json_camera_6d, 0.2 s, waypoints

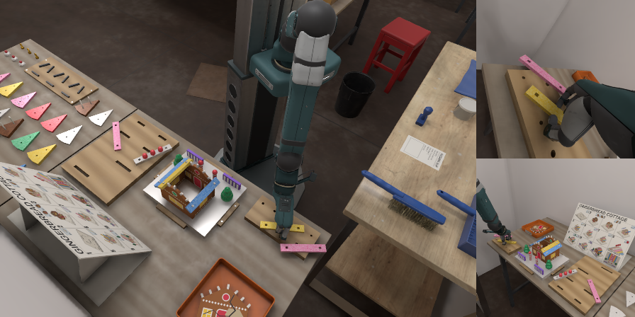R 133 216 1015, -7 60 79, -10 79 -61, 8, tips 18 32 106, 18 66 107, 7 44 64. Base. Camera 941, 7 -61 -79
{"arm": {"position": [0.133, 0.216, 1.015], "rotation": [0.993, 0.122, -0.008, -0.101, 0.788, -0.607], "gripper": 0.008, "thumb": [0.018, 0.032, 0.106], "index": [0.018, 0.066, 0.107], "middle": [0.007, 0.044, 0.064]}, "base": [0.000, 0.000, 0.000]}

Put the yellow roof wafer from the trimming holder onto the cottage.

{"arm": {"position": [0.133, 0.210, 1.008], "rotation": [0.992, 0.124, -0.007, -0.102, 0.788, -0.607], "gripper": 0.000, "thumb": [0.018, 0.035, 0.104], "index": [0.018, 0.061, 0.106], "middle": [0.007, 0.045, 0.063]}, "base": [0.000, 0.000, 0.000]}
